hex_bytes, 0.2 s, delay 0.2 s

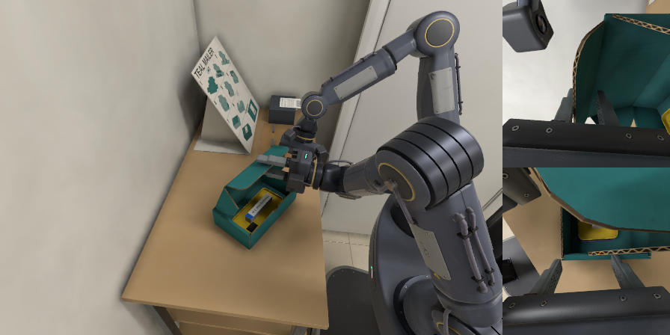R 121 599 580, -23 92 -32, -81 0 59, 75. L 27 479 502, -96 -1 27, -1 100 0, 30. Base. Camera 680, 0 70 72, 100 0 0

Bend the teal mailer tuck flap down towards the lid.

80080080080080080051D78B77F6BD5AC8108D8B17800800800
